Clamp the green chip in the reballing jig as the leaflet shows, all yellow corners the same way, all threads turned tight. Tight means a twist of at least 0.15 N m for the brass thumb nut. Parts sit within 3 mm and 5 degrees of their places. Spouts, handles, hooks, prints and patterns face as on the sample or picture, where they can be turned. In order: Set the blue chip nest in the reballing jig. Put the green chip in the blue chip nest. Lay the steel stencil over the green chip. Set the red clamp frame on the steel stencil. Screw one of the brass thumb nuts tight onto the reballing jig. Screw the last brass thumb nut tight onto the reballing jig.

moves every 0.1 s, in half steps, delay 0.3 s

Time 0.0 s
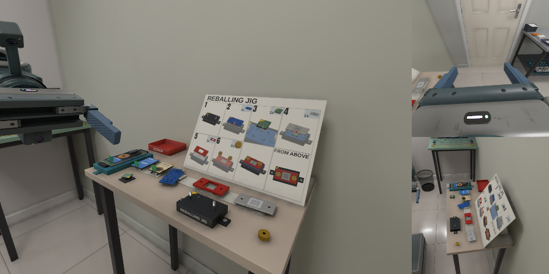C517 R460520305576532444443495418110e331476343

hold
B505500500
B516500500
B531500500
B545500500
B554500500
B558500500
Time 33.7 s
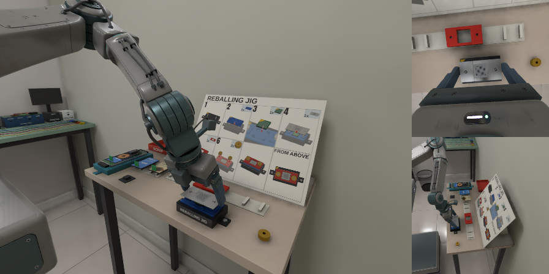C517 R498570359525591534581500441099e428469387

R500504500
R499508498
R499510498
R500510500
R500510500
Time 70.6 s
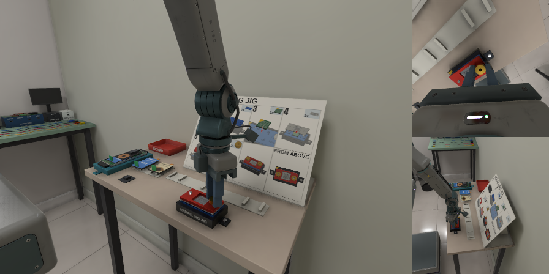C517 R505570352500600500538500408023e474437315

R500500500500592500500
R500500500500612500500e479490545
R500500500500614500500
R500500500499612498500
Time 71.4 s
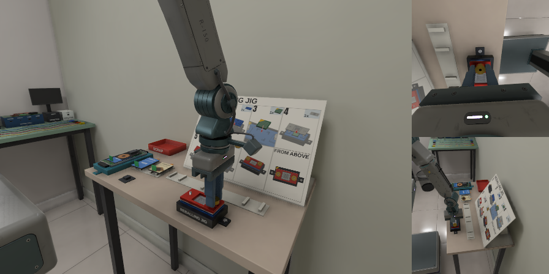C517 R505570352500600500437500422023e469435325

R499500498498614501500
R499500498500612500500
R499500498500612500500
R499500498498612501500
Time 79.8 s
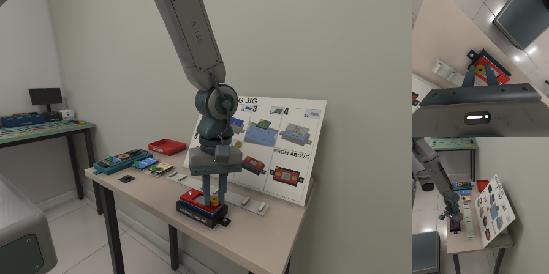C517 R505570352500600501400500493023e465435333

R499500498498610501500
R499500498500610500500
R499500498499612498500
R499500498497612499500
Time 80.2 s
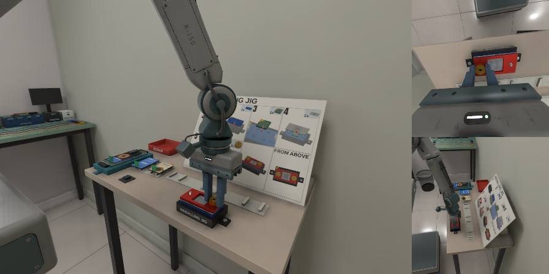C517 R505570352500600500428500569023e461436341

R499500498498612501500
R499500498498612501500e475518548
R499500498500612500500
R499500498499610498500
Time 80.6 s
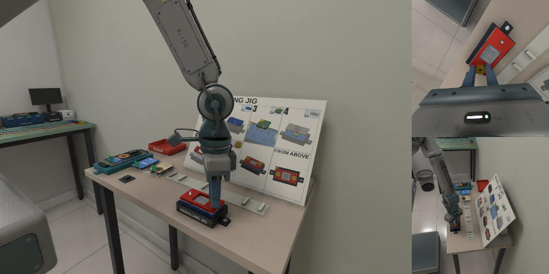C517 R505570352500600500502500600023e457438349

R499500498497610499500
R499500498498612501500
R499500498500612500500
R499500498500612500500e475530541
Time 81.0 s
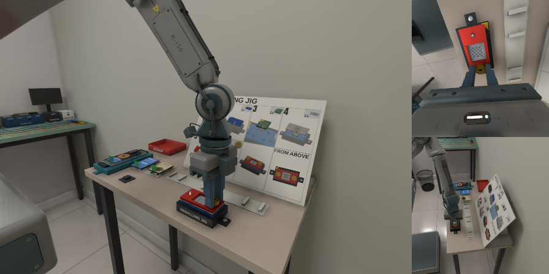C517 R505570352500600501575499566023e452442358

R499500498500612500500
R499500498497612499500
R500500500497610499500
R500500500499600498500
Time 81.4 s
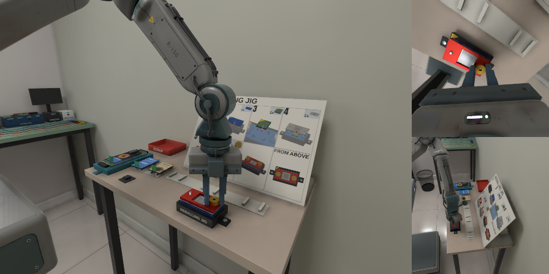C517 R505570352500600501599500489023e448447366

R500500500499586498500
R500500500500574500500
R500500500500564500500
R499500498500552500500
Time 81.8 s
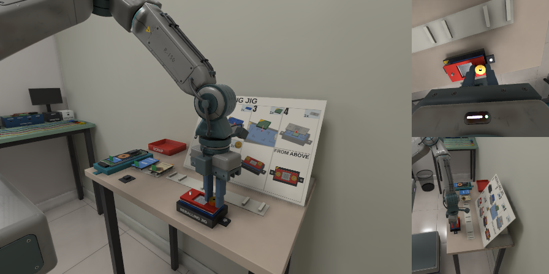C517 R505571352500600500564500423023e444453373

R499500498500542500500e490516516
R500500500498524501500
R500500500498510501500
hold
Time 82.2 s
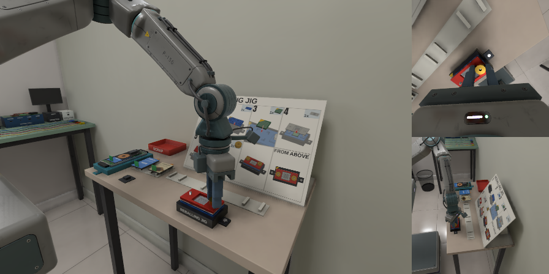C517 R505570352500600501527501404024e442456376

hold
R500500500499500498510
hold
R500500500500500500500
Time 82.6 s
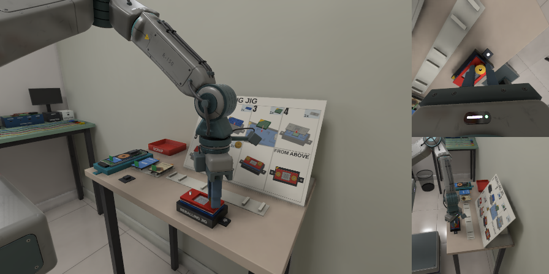C517 R505570352500600500519500402024e441458377

hold
hold
hold
R500488500
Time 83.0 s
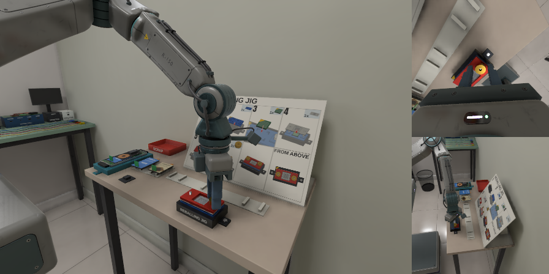C517 R505570352500600500519500402034e441457377

R500474500500498500505
R495464506500492500500
R489464518500482500500
R476476537500462500500
R465490555500444500500
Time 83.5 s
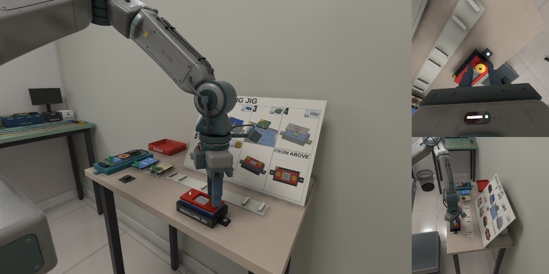C517 R505568352500600500520500402039e440456377

R454500573500426500500
R448500586500412500500
R445500591501406502500
R443500592501406502500e456484501
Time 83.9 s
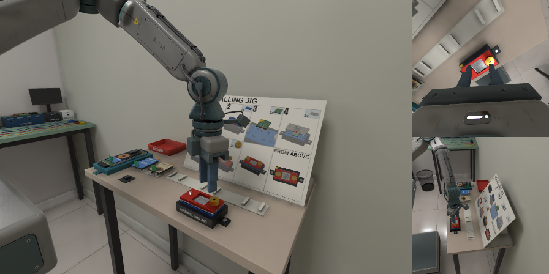C517 R500563359500600500545500411039e433450376

R443500592500406500500e456488501
R444500593500406500500e462490499
R445500591500406500500e470492499
R445500591501406502500e475496500
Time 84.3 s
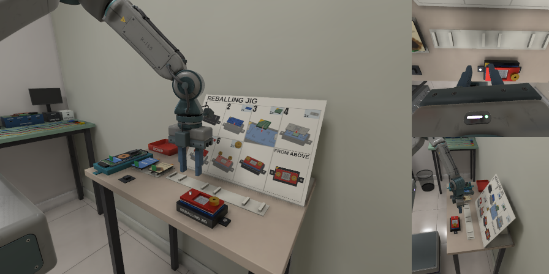C517 R488563378500600500591500458039e423446376

R443500592501406502500e478500503
R445500591503408501500e480504504
R454502592502414499500e488508508
R466502593500424500500e496518514
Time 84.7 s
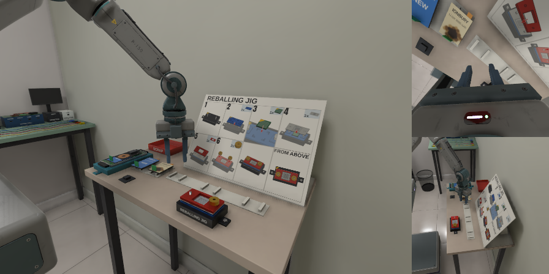C517 R475563398500600500596500527039e415444376

R486502595500444500500e505532523
R507504594501462502500e515546529
R528506594501478502500
R540506592502488499500
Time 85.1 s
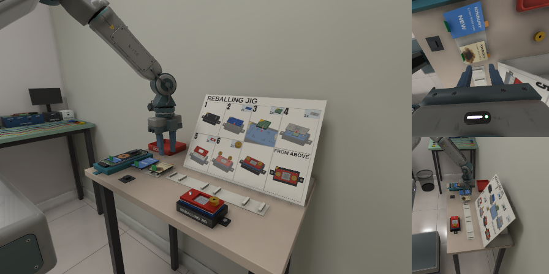C517 R465563418500600500561500579039e412446378

R541506583502494499500
R539508569
R544514559502498499500
R545522551
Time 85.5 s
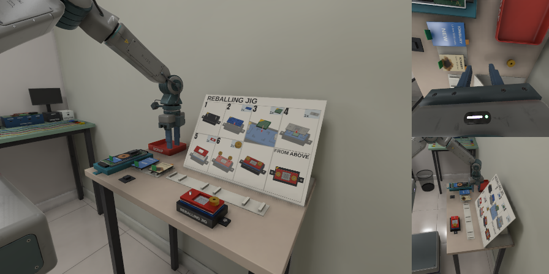C517 R469564438500600500544500590039e417458385

R544528539
R536530526
R523526514
R514522504
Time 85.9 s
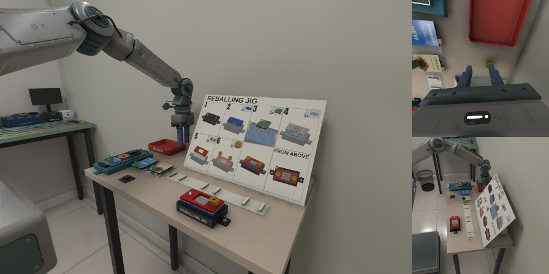C517 R478567451500600500542500591039e427473389

R506514500
R504508499500500500500
R502504499
hold
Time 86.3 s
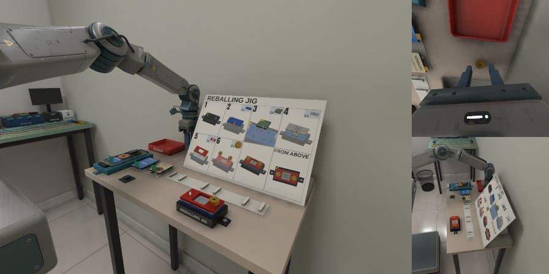C517 R483572455500600501542499591039e433482390

hold
hold
hold
R499508498
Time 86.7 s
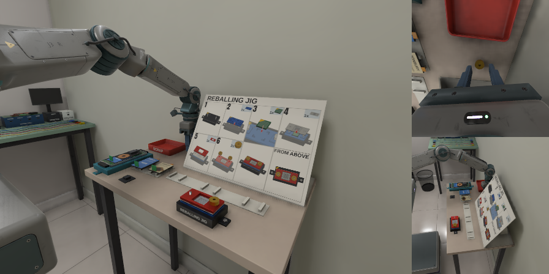C517 R484574455500600501542499591039e434483390

R497516499
R497520499
R497520499
R499516498
R502512499
R502508499
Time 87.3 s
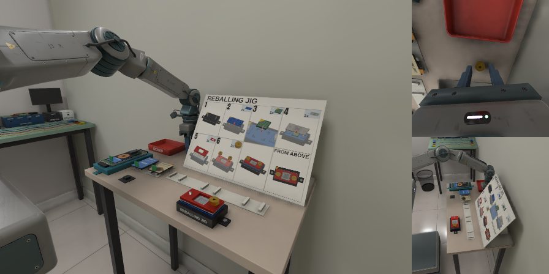C517 R484577455500600501542499591039e433485390

hold
hold
R500500500500500500477
hold
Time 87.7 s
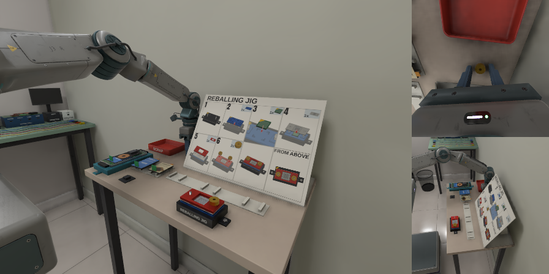C517 R484579455500600501542499591039e434486391

hold
R500500500
hold
hold
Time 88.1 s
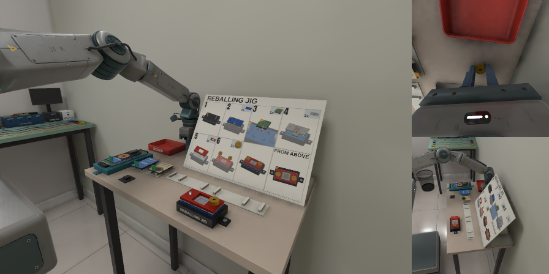C517 R484580455500600501542499591023e434486391

R498488501
R496472501
R491454497501496502500
R482444491499490503500
R468442479498480501500
R456450466500468500500e450422489
R454464456500456500500e455422483
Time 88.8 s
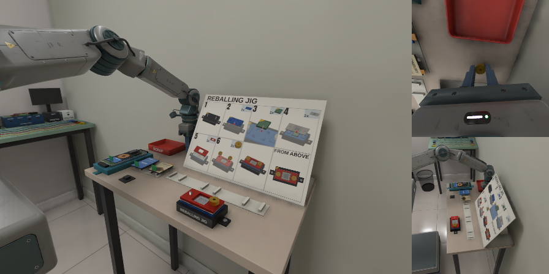C517 R483574454500600501541499591023e433482390

R460476448500446500500
R466488439498432501500
R466494431498418501500
R466498425500408500500
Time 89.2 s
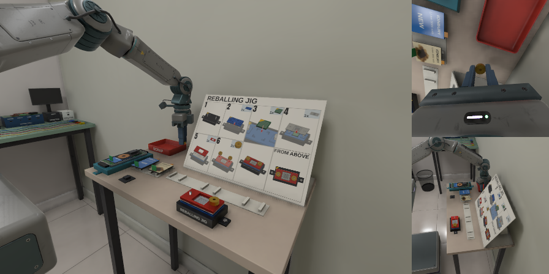C517 R475564448500600501519499598023e424466387

R467498422500402500500
R473498422500400500500
R482500424498400501500
R498500427498400501500
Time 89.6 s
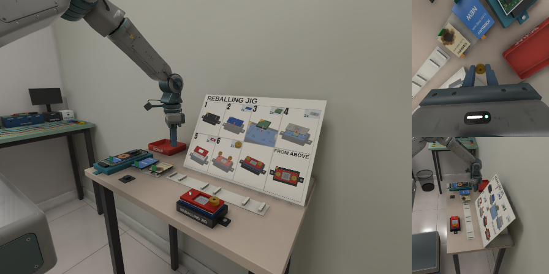C517 R467563434500600501462499593023e423451380

R510500432501400502500
R521500435501400502500
R529498434500402500500
R532498435500402500500e546482454
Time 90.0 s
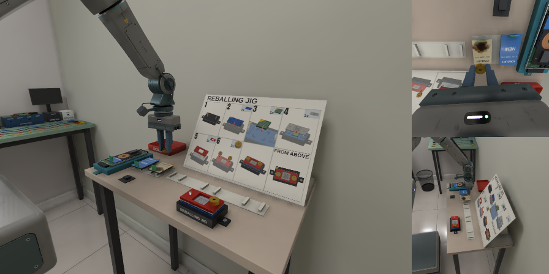C517 R464562417500600500410500543023e428440369

R532500435500400500500
R530500436500400500500
R532498435500400500500
R532498437500400500500
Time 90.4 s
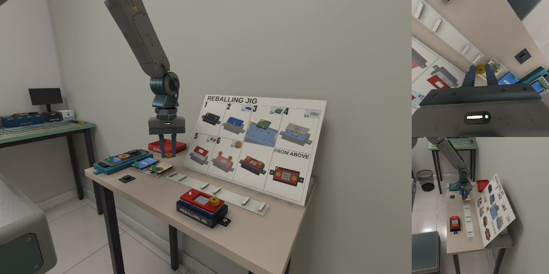C517 R470562403500600501404500471023e439434359

R532500437500402500500
R530500436501402502500
R530500436501400502500
R532500435502400499500
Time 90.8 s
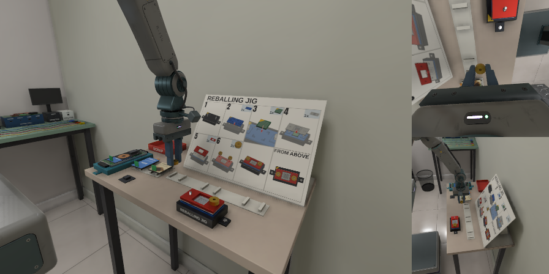C517 R477562389500600500449500414023e450432347

R531500438502402499500
R530498442502408499500
R525500448500418500500
R519506460500440500500e530510450
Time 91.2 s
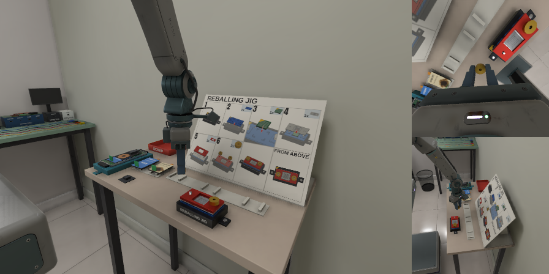C517 R484563376500600500520500402023e460431333

R513512475500460500500e530516461
R506518487500480500500e524518478
R501520496500492500500e519516494
R498514501
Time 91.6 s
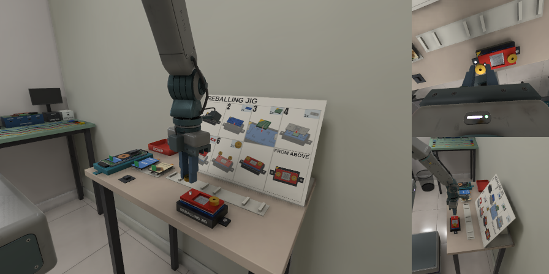C517 R489563365500600500571500430023e467432320

R500508500
R500504500
hold
hold
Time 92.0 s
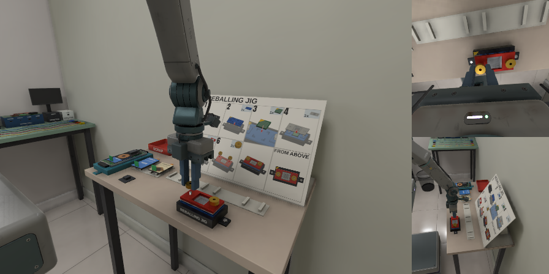C517 R490566363500600500578500437023e471435318

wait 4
R501504497
R503506495
R501506496
R499504498
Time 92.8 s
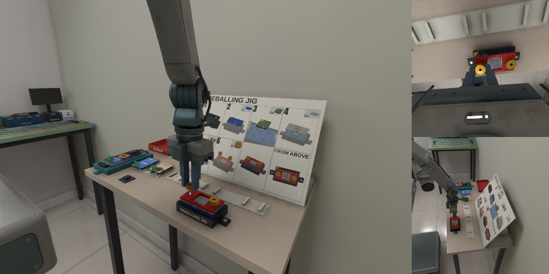C517 R490567363500600500578500437023e471435318

R497504499
hold
R500504500
R500504500
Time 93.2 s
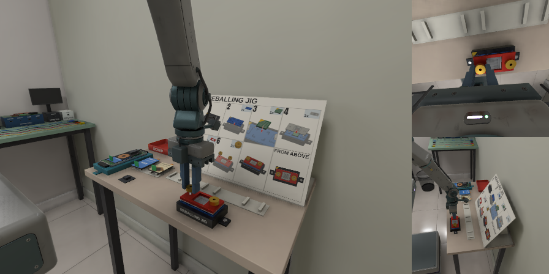C517 R490568362500600500578500437023e472436318

hold
R500502500
hold
hold
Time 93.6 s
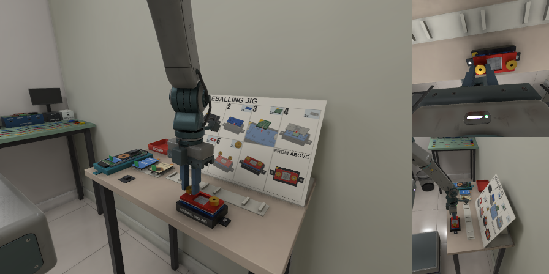C517 R490569362500600500578500437023e472436319

R500500500500548500500
R500502500500594500500
R500502500498610501500
R500502500498610501500
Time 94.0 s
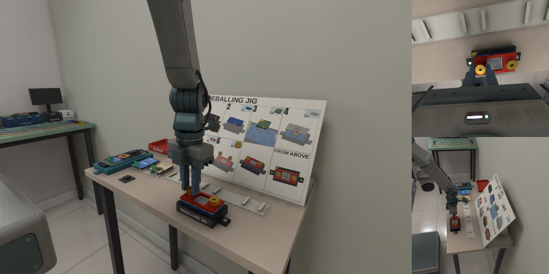C517 R490569362500600500578500437023e472436319

R502502499498612501500
R501502497497612499500
R501502497497612499500
R501502497498612501500
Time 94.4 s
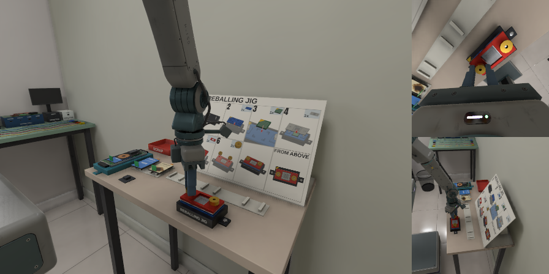C517 R490569362500600501515501401023e468434325

R501502497498612501500
R501500497498612501500
R501500497497612499500e471500541
R501500497498612501500
